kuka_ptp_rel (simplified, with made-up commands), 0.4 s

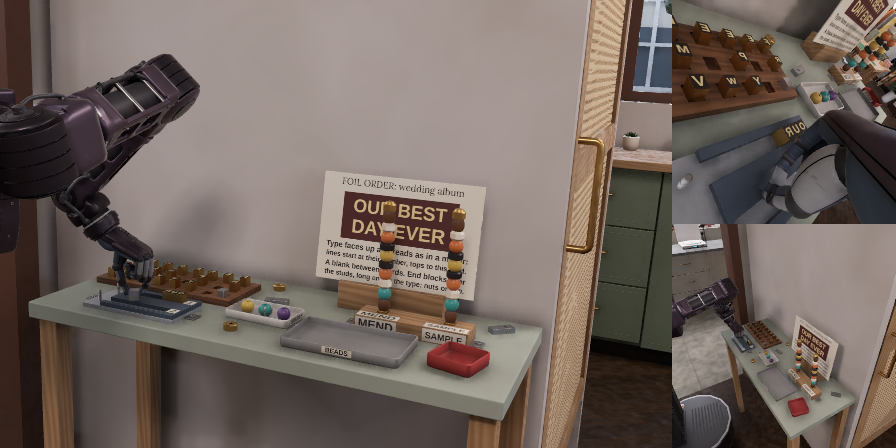R joints 107 -8 -131 106 -95 80 -15, 411 19 36, 0 0 -100, 59 -81 0, 5, tips 13 26 104, 13 51 105, 6 37 59, -8 34 53, -18 33 48. Torso joints 638. Base. Camera -541 -975 462, 83 51 -21, 53 -85 5

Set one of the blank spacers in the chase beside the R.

PTP_REL {A1 3.82, A2 1.90, A3 2.10, A4 3.07, A5 0.56, A6 0.41, A7 -3.05}
GRIP(0.0)
SET_thumb({thumb_x 0.7, thumb_y -1.2, thumb_z 0.1})
SET_index({index_x 0.2, index_y 1.9, index_z 0.6})
SET_middle({middle_x 0.1, middle_y 0.2, middle_z -4.5})
SET_ring({ring_x 0.1, ring_y -0.1, ring_z -1.3})
SET_little({little_x -0.4, little_y 0.1, little_z -3.0})
